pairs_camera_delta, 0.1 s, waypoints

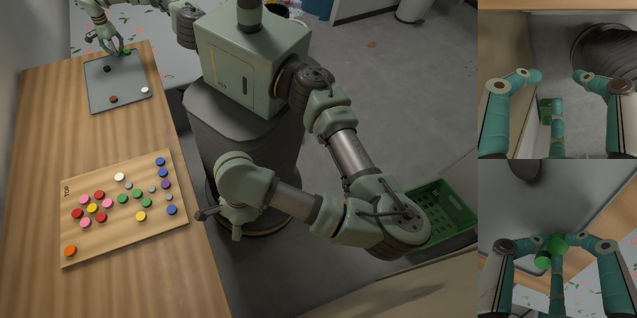R -580 -506 1242, 4 53 85, -44 -75 49, 26, tips 0 -20 146, 18 10 146, -19 10 146. L 5 157 680, 4 53 85, -77 -53 36, 48, tips 0 32 146, 28 -16 147, -27 -16 147. Base. Camera 1574, -4 -53 -85

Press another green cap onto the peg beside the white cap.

R: position x=+6 y=+1 z=-44 rotation rx=+0.0 ry=+0.1 rz=+0.2 grip=-14 thumb thumb_x=+0 thumb_y=+9 thumb_z=-4 index index_x=-12 index_y=-7 index_z=-6 middle middle_x=+13 middle_y=-7 middle_z=-6 | L: position x=+1 y=+1 z=+0 rotation rx=+0.0 ry=-0.1 rz=+0.1 grip=+1 thumb thumb_x=+0 thumb_y=+1 thumb_z=+0 index index_x=+0 index_y=+0 index_z=-1 middle middle_x=-1 middle_y=+0 middle_z=-1 | base forward=+0 left=+0 turn_left=+0.0
